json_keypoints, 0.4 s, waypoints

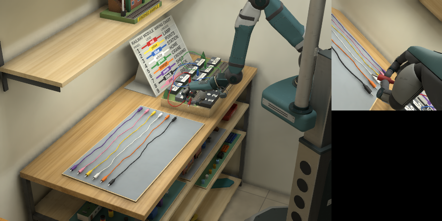R 395 368 937, 27 29 -92, 65 65 39, 1, tips 18 35 106, 19 56 108, 6 44 63. Base. Camera -1200 1541 2102, 71 -47 -52, -55 -84 0
{"arm": {"points": [362.7, 333.1, 1047.1, 387.9, 361.4, 932.8, 401.3, 374.7, 940.9], "thumb": [18.0, 34.5, 105.9], "index": [18.6, 55.7, 107.7], "middle": [6.2, 44.4, 63.0]}, "base": [0.0, 0.0, 0.000]}

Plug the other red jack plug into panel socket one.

{"arm": {"points": [362.0, 299.5, 1060.2, 421.4, 297.6, 955.4, 429.7, 315.2, 961.8], "thumb": [18.6, 41.4, 102.7], "index": [20.5, 49.9, 103.7], "middle": [6.3, 44.5, 62.9]}}
